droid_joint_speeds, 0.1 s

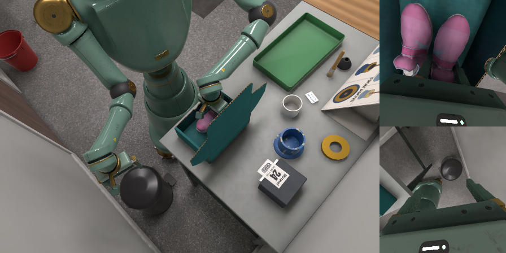R joints 33 -12 31 95 88 153 81, 447 -336 116, 0 0 -100, 0 -100 0, 110. L joints 61 22 -93 95 83 -94 31, 395 71 43, 7 2 -100, -96 -26 -7, 47. Torso joints 450. Base. Camera 821 -149 1053, -39 10 -91, 50 86 -13

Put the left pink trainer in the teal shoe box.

[0.00, 0.00, 0.00, 0.00, 0.00, 0.00, 0.00, 0.00, -0.07, -0.02, -0.01, -0.12, -0.10, 0.11, -0.10, 0.73, 0.000, 0.000, 0.000, 0.00]
